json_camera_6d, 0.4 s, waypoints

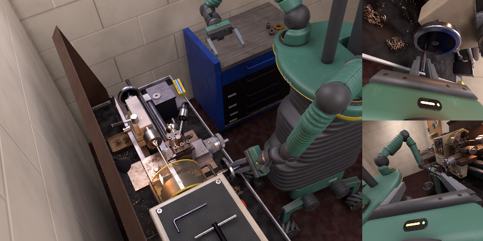R 206 -306 1486, 32 80 -51, -93 36 -3, 110. L 206 195 1406, -71 32 63, -40 -91 2, 17. Base. Camera 2068, -14 -66 -74
{"right": {"position": [0.206, -0.306, 1.486], "rotation": [-0.159, -0.486, -0.859, -0.934, 0.356, -0.028], "gripper": 0.110}, "left": {"position": [0.206, 0.195, 1.406], "rotation": [-0.580, 0.243, -0.778, -0.405, -0.914, 0.016], "gripper": 0.017}, "base": [0.000, 0.000, 0.000]}

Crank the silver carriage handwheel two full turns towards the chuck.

{"right": {"position": [0.206, -0.307, 1.488], "rotation": [-0.160, -0.489, -0.857, -0.934, 0.356, -0.029], "gripper": 0.110}, "left": {"position": [0.192, 0.149, 1.381], "rotation": [-0.584, 0.244, -0.774, -0.409, -0.912, 0.021], "gripper": 0.000}, "base": [0.000, 0.000, 0.000]}
